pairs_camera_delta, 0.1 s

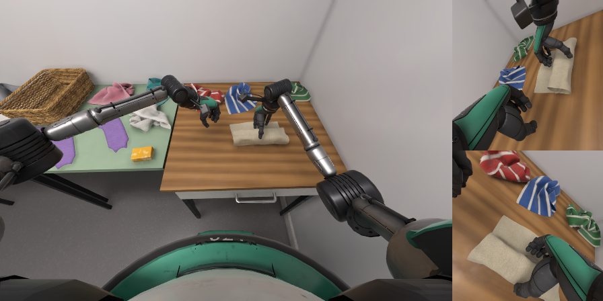R 140 -87 657, 0 81 59, -2 -59 81, 71, tips 15 4 124, 21 89 125, 4 90 125, -13 90 121, -27 89 109. L -63 -118 621, 0 56 83, -67 61 -42, 26, tips 15 -26 124, 21 -68 125, 4 -68 125, -13 -68 122, -27 -70 109. Base. Head 0 52. Camera 1346, 0 -57 -82

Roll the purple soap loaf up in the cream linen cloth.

R: position x=+0 y=-7 z=-14 rotation rx=+6.1 ry=+0.0 rz=+0.0 grip=-1 thumb thumb_x=+0 thumb_y=+0 thumb_z=+0 index index_x=+0 index_y=+0 index_z=+0 middle middle_x=+0 middle_y=+0 middle_z=+0 ring ring_x=+0 ring_y=+0 ring_z=+0 little little_x=-1 little_y=+3 little_z=-1 | L: position x=+0 y=+0 z=+0 grip=+1 thumb thumb_x=+0 thumb_y=+0 thumb_z=+0 index index_x=+0 index_y=-1 index_z=+0 middle middle_x=+0 middle_y=+0 middle_z=+0 ring ring_x=+0 ring_y=+0 ring_z=+0 little little_x=+0 little_y=+1 little_z=-1 | base forward=+0 left=+0 turn_left=+0.0
